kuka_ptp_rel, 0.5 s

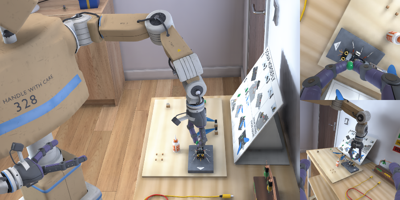R joints 10 46 -3 129 -53 21 140, 324 -121 329, 19 98 -7, 97 -17 15, 126, tips 0 -74 146, 0 74 147. L joints 97 25 -118 68 -70 13 107, 472 307 117, -1 3 -100, -89 45 2, 6, tips 0 12 145, 0 -11 146. Torso joints 556. Base. Camera 1080 -645 1030, -54 64 -54, 80 59 -10

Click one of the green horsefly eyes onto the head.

R: PTP_REL {A1 -0.05, A2 0.02, A3 0.04, A4 0.03, A5 0.01, A6 0.02, A7 0.00}
L: PTP_REL {A1 -3.39, A2 -2.49, A3 -0.48, A4 -4.16, A5 2.18, A6 -0.47, A7 -0.75}
L: GRIP(0.0)
